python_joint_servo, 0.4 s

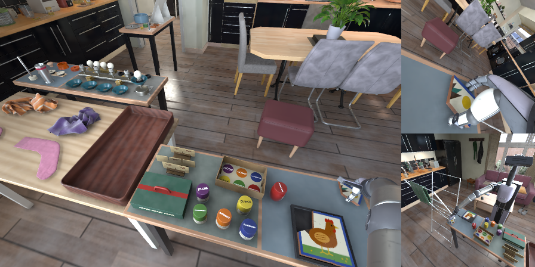R joints 92 13 -20 42 41 -16 -21, 657 -372 855, 0 0 -100, 92 -38 0, 67, tips 13 -1 105, 20 79 105, 6 79 106, -8 34 55. Torso joints 836. Base. Camera 125 31 1510, 64 29 -71, 41 -91 0
arm.servo_j([1.601, 0.230, -0.355, 0.735, 0.722, -0.283, -0.370])
arm.gripper.move(0.067)
arm.move_thumb(0.013, -0.001, 0.105)
arm.move_index(0.020, 0.079, 0.105)
arm.move_middle(0.006, 0.079, 0.106)
arm.move_ring(-0.008, 0.034, 0.055)
torso.move(0.836)
base.move(0.000, 0.000, 0.000)

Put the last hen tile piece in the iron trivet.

arm.servo_j([1.593, 0.229, -0.359, 0.724, 0.722, -0.287, -0.364])
arm.gripper.move(0.049)
arm.move_thumb(0.013, 0.007, 0.105)
arm.move_index(0.019, 0.074, 0.106)
arm.move_middle(0.006, 0.074, 0.106)
arm.move_ring(-0.008, 0.033, 0.055)
